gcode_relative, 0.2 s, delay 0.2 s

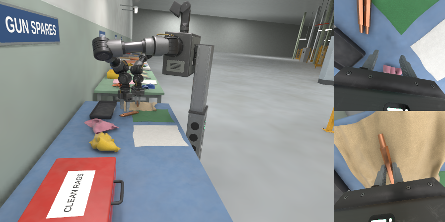R 429 -99 834, 0 0 -100, -89 -46 0, 18. L 354 270 898, 0 1 -100, -88 48 0, 59. Base. Camera -291 1475 1351, 26 -91 -32, -95 -30 7

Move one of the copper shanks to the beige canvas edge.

T1 G91 G1 X-2.4 Y-0.7 Z-6.2 A0.0 B0.0 C0.0 S9.5
